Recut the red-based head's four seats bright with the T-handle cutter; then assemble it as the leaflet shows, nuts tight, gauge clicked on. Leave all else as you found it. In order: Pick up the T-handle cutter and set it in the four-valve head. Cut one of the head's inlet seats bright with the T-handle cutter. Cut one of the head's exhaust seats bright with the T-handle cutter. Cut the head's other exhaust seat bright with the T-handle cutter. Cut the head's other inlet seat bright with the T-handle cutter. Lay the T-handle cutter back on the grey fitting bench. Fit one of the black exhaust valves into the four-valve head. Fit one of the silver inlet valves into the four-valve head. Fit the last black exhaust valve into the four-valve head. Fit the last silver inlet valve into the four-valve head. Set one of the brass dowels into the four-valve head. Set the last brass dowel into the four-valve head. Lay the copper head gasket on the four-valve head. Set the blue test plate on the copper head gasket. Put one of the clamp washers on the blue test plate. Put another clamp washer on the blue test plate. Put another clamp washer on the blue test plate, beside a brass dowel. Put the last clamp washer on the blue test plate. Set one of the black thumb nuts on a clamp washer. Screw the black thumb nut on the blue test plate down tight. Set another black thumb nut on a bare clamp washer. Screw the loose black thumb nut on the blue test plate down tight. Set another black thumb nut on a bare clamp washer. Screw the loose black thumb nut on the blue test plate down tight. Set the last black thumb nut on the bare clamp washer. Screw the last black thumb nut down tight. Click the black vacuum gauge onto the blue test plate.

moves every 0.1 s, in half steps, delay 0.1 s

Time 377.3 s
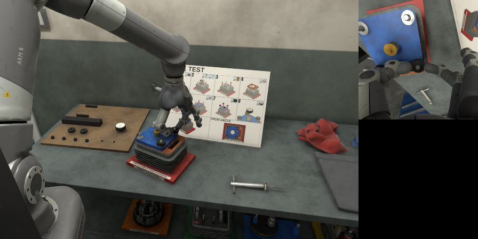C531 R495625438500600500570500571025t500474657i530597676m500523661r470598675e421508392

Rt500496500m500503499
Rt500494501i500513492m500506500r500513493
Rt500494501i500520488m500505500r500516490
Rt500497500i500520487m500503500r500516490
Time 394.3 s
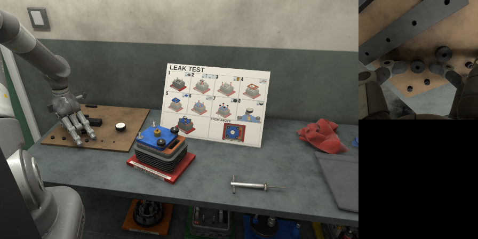C531 R384652478500600500575500434042t500466658i530623659m500531660r470622659e384522400

Rt500505500i500502498m500496500r500502498
Rt500506500m500495500
Rm500495500
Rt500504500m500495500r500503497
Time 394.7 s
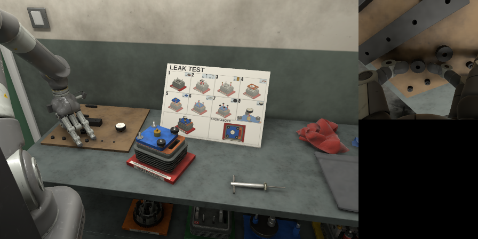C531 R384652478500600500575500434034t500470658i530622659m500528660r470621660e384522400

Rt500503500m500495500
Rm500495500
Rt500503500m500495500
Rt500499500m500498499
Rt500501499i500501499m500496498r500502498
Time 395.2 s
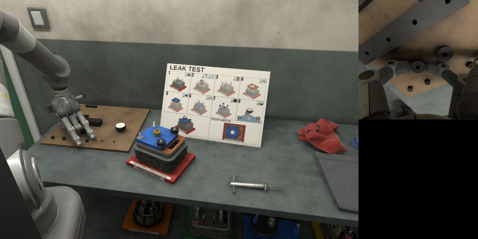C531 R384652478500600500575500434026t500473658i530622659m500522661r470621660e384522400

Rt500503498i500496503m500493496r500497502
R501498498i500492506r500494505
R500488500t500506498i500492506m500492497r500492506
R503476499i500493505r500493505
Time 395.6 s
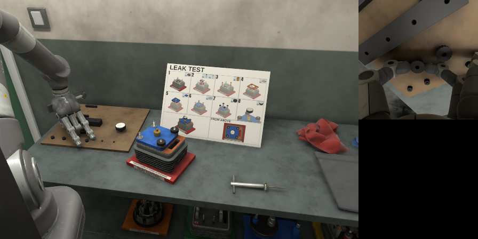C531 R384651478500600500575500433025t500473658i530615665m500521659r470616665e384521400

R521456496502496501500r500495504e525472482
R544440487500494500500i500499500r500494504
R571434479500486500500r500494504
R589440471500476500500r500496502
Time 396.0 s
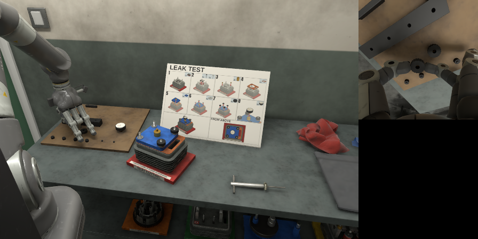C531 R389643477500600501576500435025t500473658i530605672m500521660r470609669e388516396

R601446467500468500500
R607452465498464499500r500498501
R606454467498462499500r500495502
R606454467498458499500
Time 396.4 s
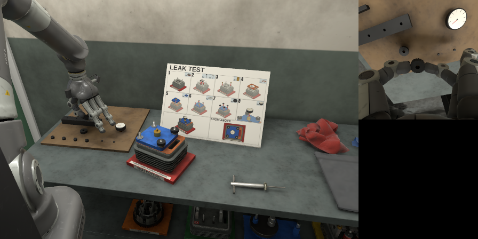C531 R413630469500600501591500458024t500474658i530602674m500521660r470604672e404505386

R607454465498456499500r500495502
R606454467498456499500r500495502
R606454467498458499500
R608456468498460499500r500496502
